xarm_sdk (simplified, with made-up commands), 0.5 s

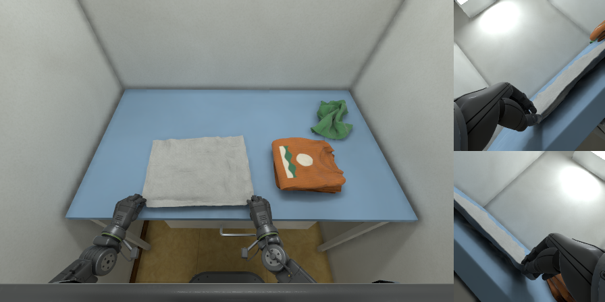R 381 -80 827, 66 14 -74, 72 15 68, 0, tips 11 34 106, 18 44 106, 2 42 106, -11 38 102, -23 40 91. L 380 293 828, 66 -14 -74, -72 15 -68, 0, tips 13 -35 103, 18 -47 105, 4 -47 105, -11 -41 102, -23 -43 92. Base. Head 0 54. Camera 123 1 1499, 58 0 -81, 0 -100 0
right.set_servo_cartesian([380.5, -80.5, 827.4, 137.4, 0.1, 101.8])
right.set_gripper_position(0)
right.move_thumb(11.0, 34.1, 105.7)
right.move_index(17.9, 43.7, 106.0)
right.move_middle(2.3, 42.0, 106.4)
right.move_ring(-10.9, 38.5, 101.7)
right.move_little(-23.4, 40.2, 91.4)
left.set_servo_cartesian([380.2, 293.4, 827.6, -137.3, -0.1, -101.9])
left.set_gripper_position(0)
left.move_thumb(13.1, -35.3, 103.4)
left.move_index(18.1, -46.7, 105.1)
left.move_middle(3.9, -46.6, 105.1)
left.move_ring(-11.0, -41.2, 102.3)
left.move_little(-23.2, -43.2, 92.2)
base.move(0.0, 0.0, 0.0)
head.move(0.0, 54.5)

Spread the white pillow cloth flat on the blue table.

right.set_servo_cartesian([364.7, -80.3, 821.9, 137.9, 0.1, 102.3])
right.move_thumb(14.1, 53.1, 99.9)
right.move_index(16.9, 32.9, 102.1)
right.move_middle(3.5, 35.6, 103.3)
right.move_ring(-10.9, 38.8, 102.1)
right.move_little(-23.3, 40.7, 91.4)
left.set_servo_cartesian([365.3, 293.1, 822.1, -137.9, 0.2, -101.9])
left.move_thumb(14.1, -46.1, 99.2)
left.move_index(17.1, -39.6, 102.3)
left.move_middle(3.9, -43.0, 103.5)
left.move_ring(-11.0, -41.1, 102.3)
left.move_little(-23.1, -43.1, 92.2)
base.move(-0.1, 0.0, 0.0)
